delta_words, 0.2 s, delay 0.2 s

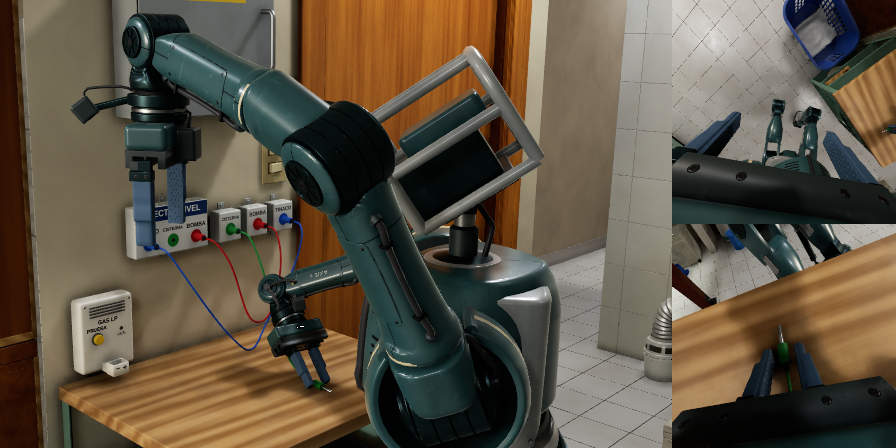R -27 674 1625, 42 70 -57, -80 0 -59, 29. L -200 222 997, 0 100 0, 10 0 99, 110. Base. Camera 690, 0 21 98, 100 -2 0

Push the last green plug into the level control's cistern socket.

R right 0 tipaway 0 close 29 B500500500
